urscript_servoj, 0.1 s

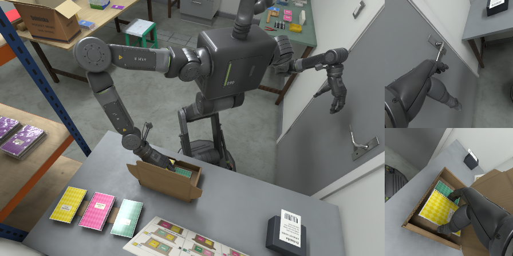R joints -2 111 -57 121 20 14 37, 226 -405 881, 5 -3 -100, 65 76 1, 83, tips 16 -1 125, 24 97 126, 7 97 125, -10 43 56, -22 42 51. L joints -28 41 65 139 72 -98 3, 226 441 1045, 0 0 -100, -100 0 0, 96, tips 15 12 123, 21 -106 124, 4 -106 125, -13 -107 122, -28 -104 102. Torso joints 360. Base. Camera 616 -478 1689, -55 28 -79, 37 93 8
servoj([-0.0404, 1.9399, -0.9945, 2.1056, 0.3489, 0.2358, 0.6449]) # right
rq_move(34) # right
set_thumb([0.016, -0.001, 0.125]) # right
set_index([0.024, 0.097, 0.126]) # right
set_middle([0.007, 0.097, 0.125]) # right
set_ring([-0.010, 0.043, 0.056]) # right
set_little([-0.022, 0.042, 0.051]) # right
servoj([-0.4967, 0.7113, 1.1336, 2.4283, 1.2515, -1.7125, 0.0462]) # left
rq_move(0) # left
set_thumb([0.015, 0.012, 0.123]) # left
set_index([0.021, -0.106, 0.124]) # left
set_middle([0.004, -0.106, 0.125]) # left
set_ring([-0.013, -0.107, 0.122]) # left
set_little([-0.028, -0.104, 0.102]) # left
set_torso([0.360])
set_base([0.000, 0.000, 0.0000])

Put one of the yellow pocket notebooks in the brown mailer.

servoj([-0.0804, 1.8574, -0.9676, 2.0486, 0.3224, 0.2133, 0.6363]) # right
rq_move(74) # right
set_thumb([0.017, 0.016, 0.126]) # right
set_index([0.023, 0.090, 0.127]) # right
set_middle([0.006, 0.089, 0.125]) # right
set_ring([-0.010, 0.042, 0.057]) # right
servoj([-0.4972, 0.7103, 1.1352, 2.4286, 1.2521, -1.7130, 0.0450]) # left
set_base([0.000, 0.000, -0.0001])
